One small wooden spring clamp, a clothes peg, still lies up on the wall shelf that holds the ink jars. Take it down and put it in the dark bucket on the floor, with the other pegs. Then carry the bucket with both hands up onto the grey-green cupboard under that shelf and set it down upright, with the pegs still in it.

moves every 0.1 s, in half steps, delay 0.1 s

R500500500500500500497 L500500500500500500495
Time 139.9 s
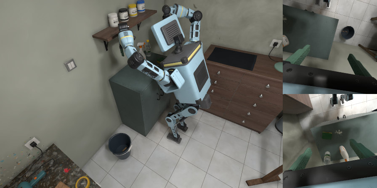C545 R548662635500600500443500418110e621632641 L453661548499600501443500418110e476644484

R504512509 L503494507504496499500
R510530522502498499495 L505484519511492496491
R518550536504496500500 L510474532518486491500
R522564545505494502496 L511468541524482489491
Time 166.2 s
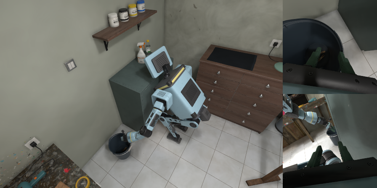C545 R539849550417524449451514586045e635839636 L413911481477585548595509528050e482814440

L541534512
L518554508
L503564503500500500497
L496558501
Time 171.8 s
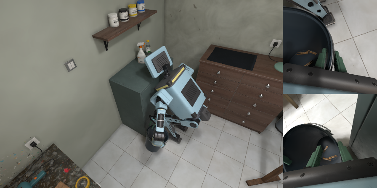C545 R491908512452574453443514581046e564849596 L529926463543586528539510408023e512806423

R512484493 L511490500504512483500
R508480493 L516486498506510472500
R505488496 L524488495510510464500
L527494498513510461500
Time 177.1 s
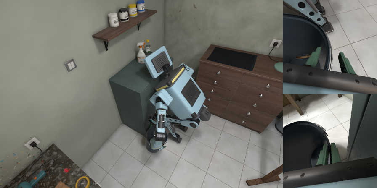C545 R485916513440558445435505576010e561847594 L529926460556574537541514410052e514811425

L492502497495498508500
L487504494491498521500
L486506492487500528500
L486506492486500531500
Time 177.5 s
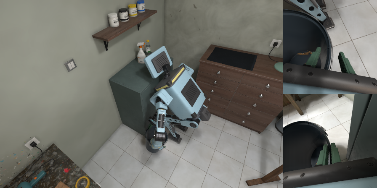C545 R485916512440558445435505576010e562848594 L527927459548581534540514410052e514809424

L486506492485502529500
L489506494487502528500
L490504497489500528500
L492502501492500524500
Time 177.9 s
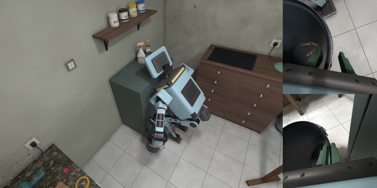C545 R485916512440558445435505576010e562848594 L524928458529592525536514408052e511804422

L489504500492500524500
L488504496487500528500
L486504492484502532500
L484504491485502534500
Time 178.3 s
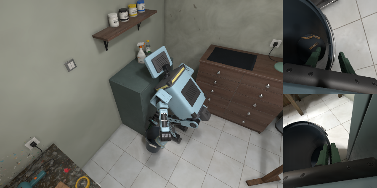C545 R485916512440558445435505576010e562848594 L522928458510598518533514407052e526804420

L485504493486500531500e634520537
L489502494487500527500e621518544
L493502494489500521500e594518544
Le554512529
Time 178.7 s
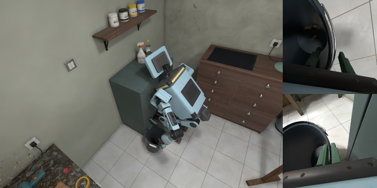C545 R485916512440558445435505576010e562847594 L519929456489599508530511405052e552807427

L499500498497500503500
hold
hold
hold
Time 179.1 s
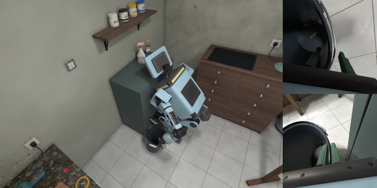C545 R485916512440558445435505576010e562847594 L518929456486599506530510405052e559808430

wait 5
L500500500500500500460
L500500500500500500460
L500500500500500500460
L500500500500500500465
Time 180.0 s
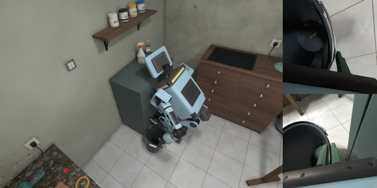C545 R485916512440558445435505576010e562847594 L518929456486599506530510405028e559808430

hold
hold
hold
L500502500497500499500
hold
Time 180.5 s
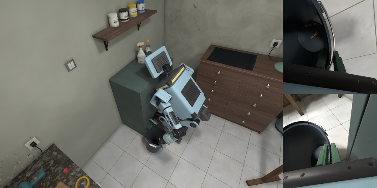C545 R484916513440558445435505576010e562847594 L519929456485599508530512405020e559808430

hold
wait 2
R502486499 L498486501498502501500
R501470504498502501500 L496470501e522482502
R504452505498506501500 L491454499498506501500e530470501
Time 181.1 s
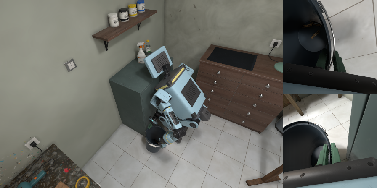C545 R485914513440558445435505576010e562848595 L518927456485599508529512405020e559807429

R506442504498510501500 L487444494498508501500e525464497
R511436502498514501500 L482438487500512500500e508456486
R516436502499518498500 L479438484499516498500e482444470
R520442501500518494500e523504498 L482440481500518494500e455438460
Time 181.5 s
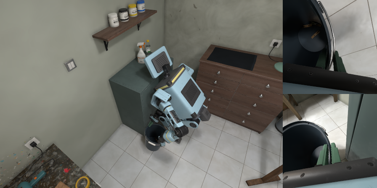C545 R487902514435558451442505581010e565850600 L516915455487599509520512403020e562799428

R522450496499518487500e522508491 L490442478499516487500
R529464493498518479500 L499448475498516479500
R533470492498516473500 L505452474498516473500
R531478492499514475500 L507462478499512475500
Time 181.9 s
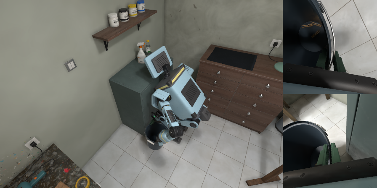C545 R492893513436566460455510589010e571852598 L514902451500599511508511401020e548784418

R526482494498510479500 L506472481499510481500
R514488497498506488500 L504486488498504490500
R504496500 L500496494497500497500
hold
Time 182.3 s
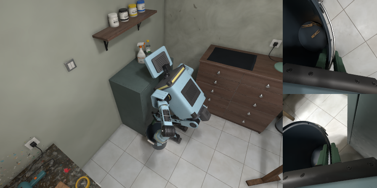C545 R497890512443574464463515591010e572852595 L516898448513598511503511401020e530774415

hold
R500496500
R500494500 L499498498
R498486501e491486505 L499490498e504492499
R498480501e490474508 L499482498e503486497
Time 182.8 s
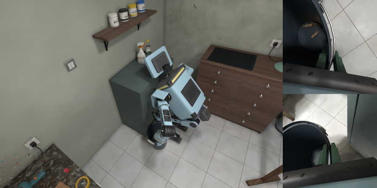C545 R497890512443574464463516592010e572852595 L516897448513599511502511401020e530774415

R500474500e492466507 L499478498e505480496
R501468502500500500500e496462506 L501472497e507476495
R501460502e495454504 L499464498e508468493
R501454502e496448506 L499458498e508464493
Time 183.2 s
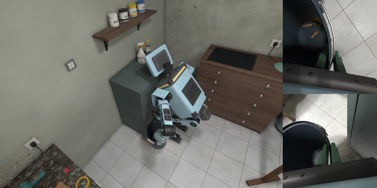C545 R497885512442574464463515592010e570845596 L515892448513599511503511401020e531769414

R500450500e494446507 L499452498e508458493
R500448500e494448507 L501450497498498501500e508456493
R501452502e496450506 L499454498e508458493
R501458502e498452505 L499460498e506466493
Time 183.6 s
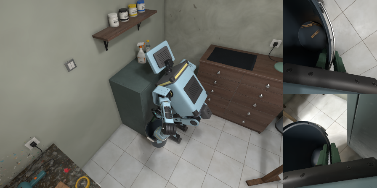C545 R497873512442574464462515591010e569831597 L516881448512599512503511401020e531758412

R501460502e499452503 L499462498e507468495
R501456502e497452503 L499458498e509464495
R501458502e497452503 L500458496e509464495
R500458500e497452503 L499460496e507466495
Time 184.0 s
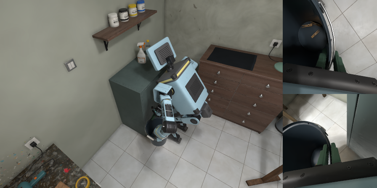C545 R497865512442574464463515592010e568823597 L515873449512599512503511401020e532752411

R501456502e497452503 L499458498e507464495
R501458502e497454503 L501460497e507466495
R501458502e498456505 L501460497e507464495
R501458502e497456503 L499460498e505464496
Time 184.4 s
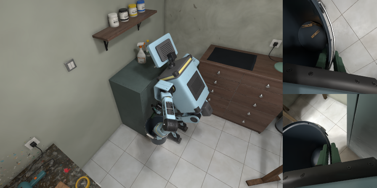C545 R496856512442573464463515591010e568813597 L515864449512599512503511401020e533743409

R501458502e497456503 L499460498e505466496
R501460502e497456503 L499462498e507466495
R501456502e497456503 L499458496e507464495
R501456502e497456503 L499458496e507464495
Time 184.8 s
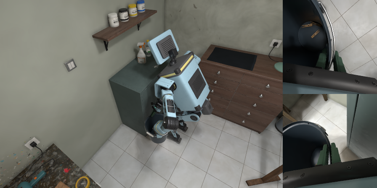C545 R496847512442573464463515592010e567803598 L515855449512599512503511401020e533735409

R501458502e497456503 L501460497e507466497
R501456502e496456506 L501458497497498499500e507464497
R501456502e496456506 L501458497e507464497
R501458502e496456506 L499460498e506466498
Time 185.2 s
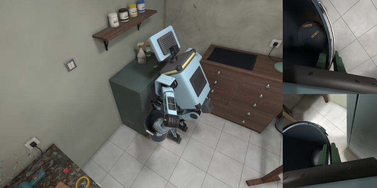C545 R496838512442574465463515592010e566793598 L515846449512599512502511401020e534727408

R501460502e498456505 L499462498e505466496
R499456503e496454506 L499458498e505464496
R501456502e496454506 L499460498e507464495
R501456502e496454506 L499458498e507464495
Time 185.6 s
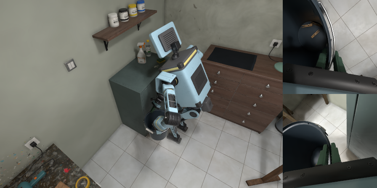C545 R496829512442574465463515592010e565784598 L515837449512599512503511401020e535719407

R501460502e497454503 L501460497e507466495
R501458502e497452503 L499460498e507466495
R501458502500500500500e497450503 L499460498e507466495
R501456502e497448503 L499460498498498501500e507466495
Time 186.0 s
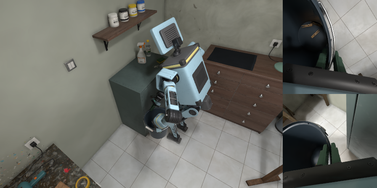C545 R496820512442574464463515592010e565773599 L515828449512599512503511401020e536711406

R501456502e497446503 L499460498e507464495
R501458502e499446503 L499460498e506468493
R501458502e499444503 L499460498e506468493
R501458502e499442503 L501458497e508468493
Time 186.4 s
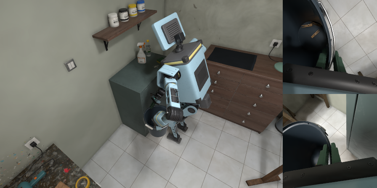C545 R496811512442573465463514592010e564762599 L514819449512599512502512401020e537703405

R501458502e500440500 L501460497e508470493
R503460501500500500500e502438499 L501462497e507470491
R503462501e503438497 L501464497e507472491
R504468500e504440494 L503468497e505478492
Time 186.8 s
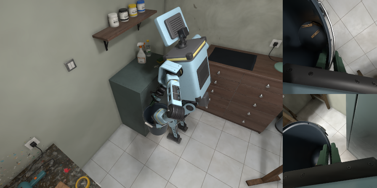C545 R496802512442573465463514592010e564749598 L514810449512599512503512401020e538696403

R504476500e506446493 L505474496497498497500e505484492
R504484499499500498500e502462495 L504482494e502488493
R504492499e499478498 L504490494
R504498499497500499500 L504496494497498497500
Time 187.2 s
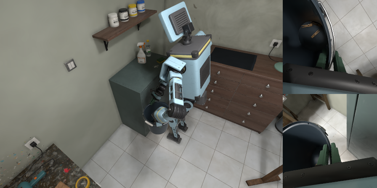C545 R496796512442573465463515592010e565738596 L515804448512599512503511401020e539692401

R503498501
hold
R500496504500500500500
hold
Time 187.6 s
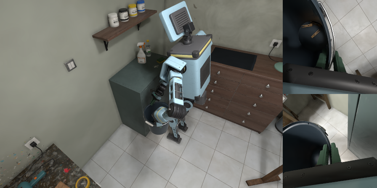C545 R497797511443574464463516592010e565737596 L516804448513599511503511401020e539691401

R497492503 L498494501
R493470503 L490474502500500500500e536506499
R486444503 L482448503500502500500e574508498
R478420504498502501500 L474422504e586510501
R474406504498502501500 L469406503498502501500e574506504
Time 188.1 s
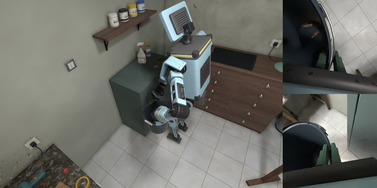C545 R495791512443574465463515592010e562735597 L514798448514598511502511401020e546692401

R470396505498502501500 L464398505499502503500e560510507
R470396505498502501500 L464398505499502503500e549522511
R470396505498502501500 L464398505e534536515
R470398505498502501500 L464398505501504502500e522550517
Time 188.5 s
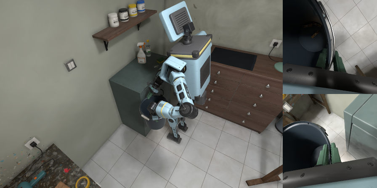C545 R490770513442574465465515592010e555726600 L507777448514598511501511401020e560694402

R470398505496502501500 L462398506e500554517
R468400506 L462400506499502503500e475534507
R466400506496502501500 L462398506497502503500
R466400506494502502500 L460396507498502505500
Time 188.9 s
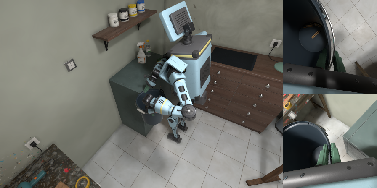C545 R483748514441573466466516593010e548716601 L500755449514599510500510401020e560703405

R467404508494502502500 L460398509495502504500
R465402509 L459398509496502506500
R465402509495500504500 L459398509
R465404509e481442501 L459398509496502506500
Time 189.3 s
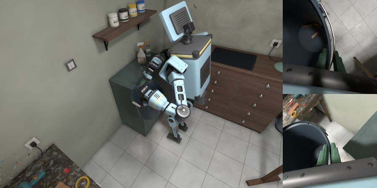C545 R476727515439571465466517593010e543704601 L492733450512599508499508400020e547700403

R466404511495500504500e478416510 L460396507495502504500e426448496
R466406513e480390516 L459398509495502504500e434424495
R465412522496502501500e489400515 L457408516497502503500e438420500
R467418532498506501500e497428510 L455418528500504504500e434430508
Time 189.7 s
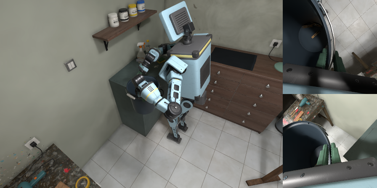C545 R468706517438569463466519592010e539686603 L483711452510599505497505400020e531689402

R472430549504510499500 L450438543503508501500e424448520
R476442565507514497500 L443458558508514499500
R481456578507516497500 L445474570508514499500
R485464585506516498500 L451482581508514499500e412492544
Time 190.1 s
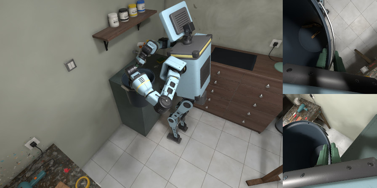C545 R462691526436570469472516595010e538673605 L473698461511599507490508401020e514677406

R491482593501512497500 L465490588504510499500e417488547
R495494598499510498500 L474496594502508499500
R498500601499508498500 L479500598500508500500
R499506603497508499500e512508538 L482504599500506500500e440458555
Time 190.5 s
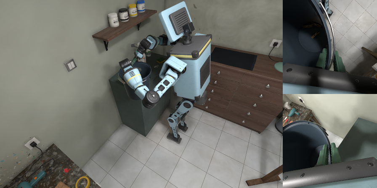C545 R460686546434572477481514597010e541671615 L465695480513599509482512402020e497674416

R501506603497508499500e532510563 L482504599500506500500e446446559
R501504604497510499500 L481502601500506500500
R502512606499510496500 L483508601498506501500
R499504605499508498500 L481502601501506502500e456446577
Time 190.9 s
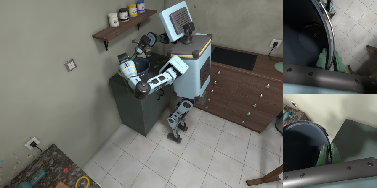C545 R459688567434572480487515598010e548673629 L461696502515599508476511404020e484663430

R501506603499508498500 L480504600500506500500
R502506602499508498500 L481504597500506500500
R501506604499510498500 L482504599501506502500
R500508601499510498500 L481506597501506502500
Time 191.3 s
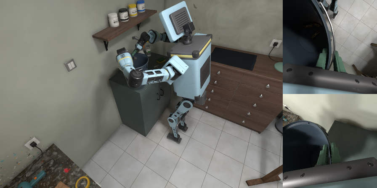C545 R459689589433573484492515599010e556676639 L457697524516598506471511405020e475653448

R502518583 L485516578501504502500
R501528559499506498500 L488526554501502502500e488490554
R501536530 L492536524e495496526
R502538510 L495538504
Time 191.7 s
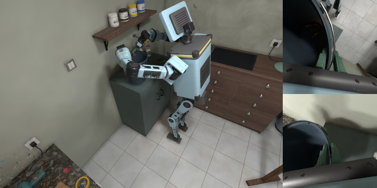C545 R459693607433573486497516599010e561679645 L455700541517598505466510406020e470649465

R503532501 L499530496
R501518502 L499516496
L499508496500498500500
R501512502 L496508495
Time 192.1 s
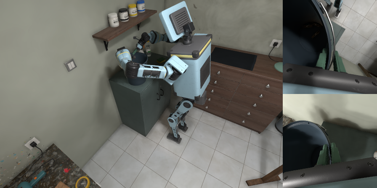C545 R459698608432573487498515599010e563682646 L455706543516599506466511407020e469650466

hold
hold
R499504503499500498500 L499502498
R498498501500500500536 L500498500500500500527
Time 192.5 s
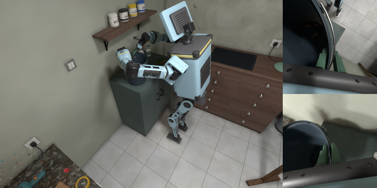C545 R460698608432572487498515599010e563682646 L455706543516599506466511407020e469650465

L500498500
hold
R502498495
hold
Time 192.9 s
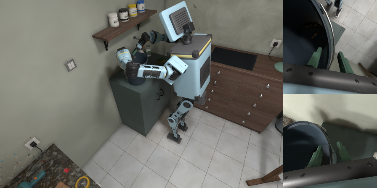C545 R459697608432572487498515599046e563682646 L455706543515599506466511407047e469650465

hold
R502500499 L500498500
R514486503 L497480499
R528468506 L493456498
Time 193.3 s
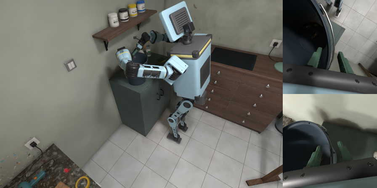C545 R460697608432573487498515599046e563682646 L455705542516599506466511407047e470650465

R544452509 L490434497
R553446510 L489426494
R560446507 L496428484e509482495
R566456500 L507440474
